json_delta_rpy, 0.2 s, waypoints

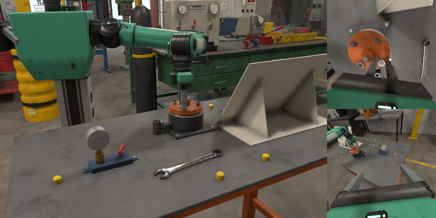R 444 -81 336, 47 70 -53, 82 -58 -4, 110. L 493 522 108, 1 1 -100, 100 2 1, 27. Base. Camera 1394 374 426, -94 8 -35, 9 100 -2

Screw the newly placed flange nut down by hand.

{"right": {"position": {"x": 0.1, "y": 0.0, "z": 0.0}}, "left": {"position": {"x": -0.1, "y": -0.9, "z": -0.5}, "rotation": {"roll": 0.0, "pitch": 0.0, "yaw": 18.2}}, "base": {"forward": -0.1, "left": -0.2, "turn_left": 0.0}}
